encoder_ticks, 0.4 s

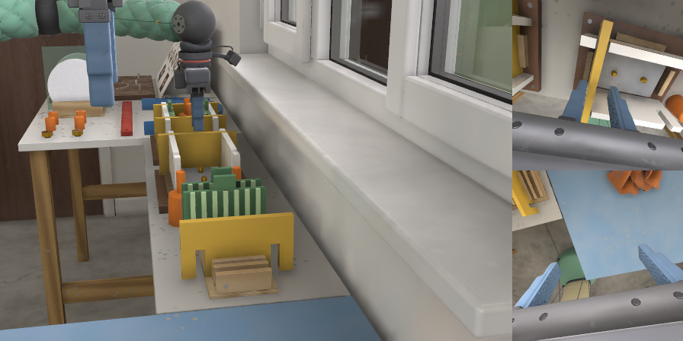R joints -16 126 23 117 122 -78 36, 616 -407 338, 0 0 -100, 0 -100 0, 110. L joints 92 53 -91 106 -89 90 -127, 766 273 129, 0 0 -100, 0 -100 0, 30. Torso joints 557. Base. Camera 650 -1039 445, 17 94 -31, 98 -18 0
1871,3477,2314,3385,3440,1160,2461,110,3099,2648,1009,3252,1036,3067,607,30,557,0,0,2048

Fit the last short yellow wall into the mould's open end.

1871,3477,2314,3384,3441,1160,2461,110,3117,2558,1025,3239,1060,3093,685,30,557,0,0,2048
